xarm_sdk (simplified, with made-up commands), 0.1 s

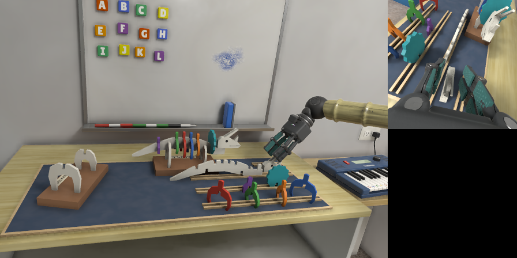R 831 -467 89, 12 67 -73, 98 -18 0, 42. Base. Camera 186 316 485, 79 -51 -33, -52 -85 8
arm.set_servo_cartesian([830.8, -466.6, 89.0, -179.9, -43.1, 79.5])
arm.set_gripper_position(320)
base.move(0.0, 0.0, 0.0)

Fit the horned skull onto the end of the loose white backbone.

arm.set_servo_cartesian([832.8, -455.8, 61.6, -180.0, -43.2, 79.5])
arm.set_gripper_position(324)
base.move(-0.2, 0.0, 0.0)
